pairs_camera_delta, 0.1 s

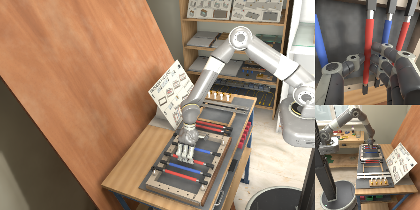R 160 274 1538, 1 93 37, -46 34 -82, 11, tips 0 -18 175, 30 16 178, 0 16 178, -30 16 178. Base. Camera 2060, -12 -81 -58

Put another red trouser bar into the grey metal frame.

position x=+0 y=+3 z=+2 grip=-11 thumb thumb_x=+0 thumb_y=+11 thumb_z=-5 index index_x=+0 index_y=-5 index_z=-2 middle middle_x=+0 middle_y=-7 middle_z=-3 ring ring_x=+0 ring_y=-6 ring_z=-2
